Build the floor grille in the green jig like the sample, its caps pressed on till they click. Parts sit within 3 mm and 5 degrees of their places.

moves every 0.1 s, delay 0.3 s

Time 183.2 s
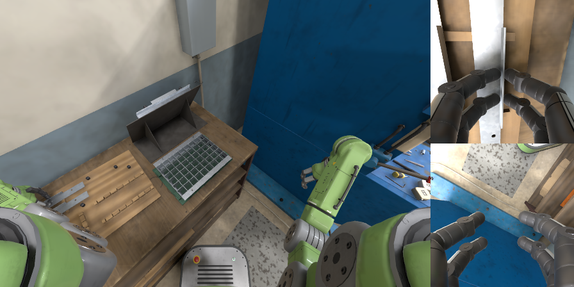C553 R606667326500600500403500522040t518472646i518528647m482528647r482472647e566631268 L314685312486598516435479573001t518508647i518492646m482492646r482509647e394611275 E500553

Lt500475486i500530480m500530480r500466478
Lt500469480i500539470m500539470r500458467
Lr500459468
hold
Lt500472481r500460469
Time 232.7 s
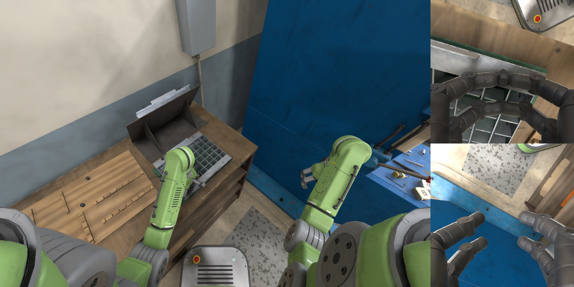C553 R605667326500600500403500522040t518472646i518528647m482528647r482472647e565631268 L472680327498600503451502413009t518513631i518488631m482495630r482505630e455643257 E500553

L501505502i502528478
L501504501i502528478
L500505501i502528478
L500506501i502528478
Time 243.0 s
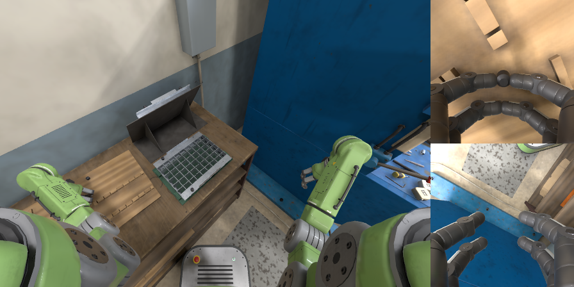C553 R606667326500600500403500522040t518472646i518528647m482528647r482472647e566631268 L354691315499600500401499483012t519514631i518486631m482494631r482506631e419630273 E500553

Lm500526477
Lt499482488i500527480m500527477r500473478
hold
hold
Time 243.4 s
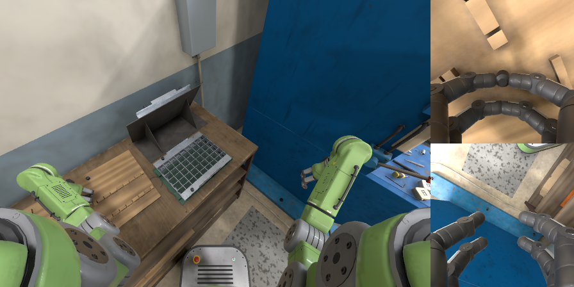C553 R606667326500600500403500522040t518472646i518528647m482528647r482472647e566631268 L354691315499600500401499483010t519513630i518487630m482495630r482505630e419630273 E500553

L502488501
L503474501
L509466504
L519466507
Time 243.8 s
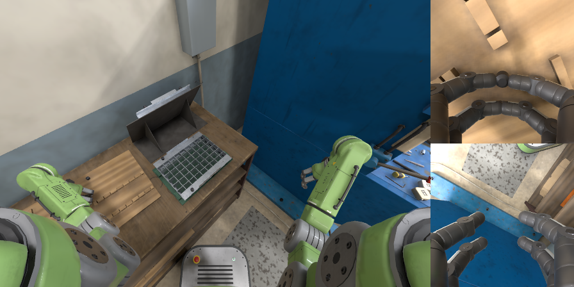C553 R606667326500600500403500522040t518472646i518528647m482528647r482472647e566631268 L354689315499600500401499483009t517512630i518487630m482495630r482505630e420629273 E500553

L532473511499499500500
L544483515
L551493517499499499500
L554499518
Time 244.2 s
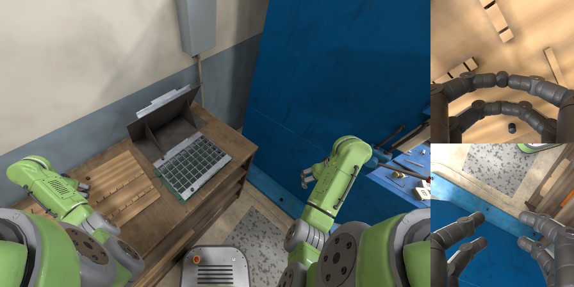C553 R606667326500600500403500522040t518472646i518528647m482528647r482472647e566631268 L361676317498600500402499483009t517512630i518487630m482495630r482505630e424628273 E500553

L555502519500499499500
L555502519500499499500
L555502519
L555502519500499499500
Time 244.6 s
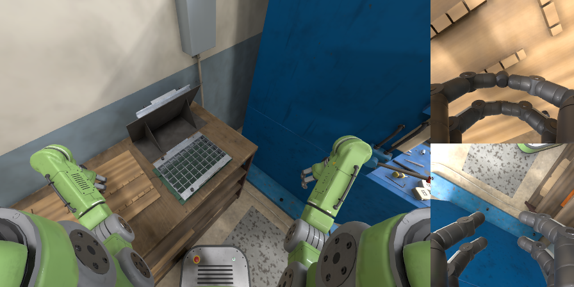C553 R606667326500600499403500522040t518472646i518528647m482528647r482472647e566631268 L383674324498600500402498481009t517512630i518487630m482495630r482505630e435630270 E500553

L555501518500499499500
L556502518500499499500
L555502519500499499500
L555502519
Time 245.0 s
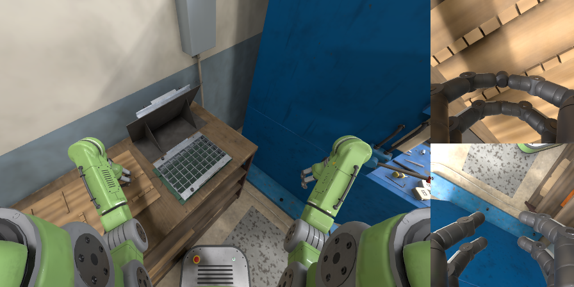C553 R606667326500600499403500522040t518472646i518528647m482528647r482472647e566631268 L403674331498600500402498480009t517512630i518487630m482495630r482505630e444633268 E500553

L555501519500499499500
L555501518
L555501518500499499500t501483488i499528479
L555501519500499499500i499528479
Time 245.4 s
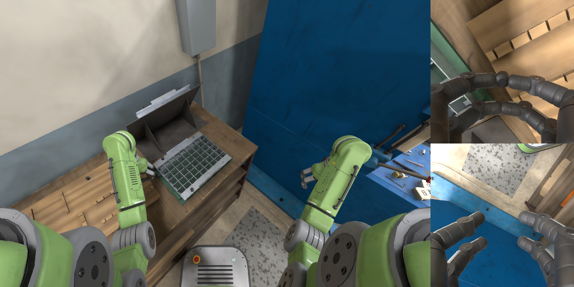C553 R606667326500600500403500522040t518472646i518528647m482528647r482472647e565631268 L427674339499600500402498479009t517512630i518487630m482495630r482505630e449634270 E500553

L555502519500499499500i499528479
L555502519500499499500i499527479
L555502519501499499500i499527479
L555501519501499499500i499528479
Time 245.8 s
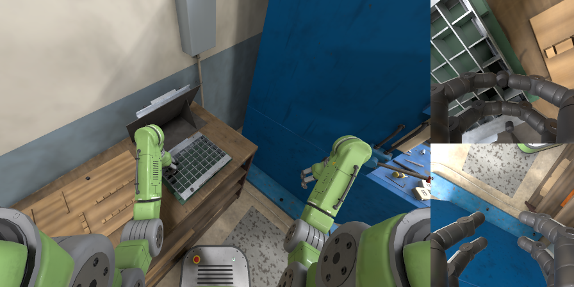C553 R606667326500600500403500522040t518472646i518528647m482528647r482472647e565631268 L453674347498600499403498477009t518512630i518487630m482495630r482505630e454634275 E500553

L556501518500499499500i498528479
L556501518500499499500i498528479
L555502519500499499500i498528479
L554502519501499499500i498528479
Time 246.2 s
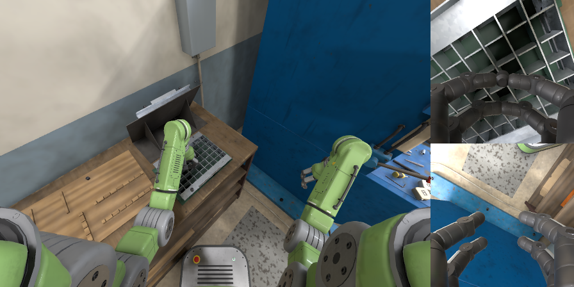C553 R606667326500600500403500522040t518472646i518528647m482528647r482472647e565631268 L473674353499600499403498476009t518512630i518487630m482495630r482505630e462633284 E500553

L553501518501499499500i498528479
L549501517i498528479
L538501514i498528479
L526502509i498528479
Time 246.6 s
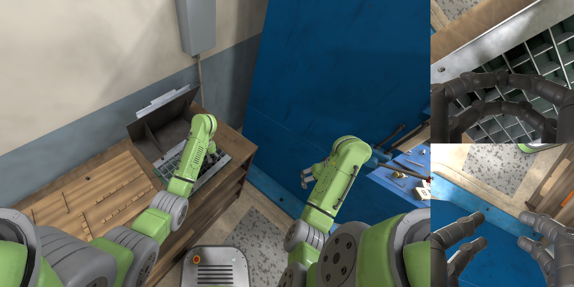C553 R605667326500600500403500522040t518472646i518528647m482528647r482472647e565631268 L499674361499600499403498474009t518512630i518487630m482495630r482505630e472628294 E500553

L513502505i498527479
L505501503i498528479
Li498528479
Li498528479
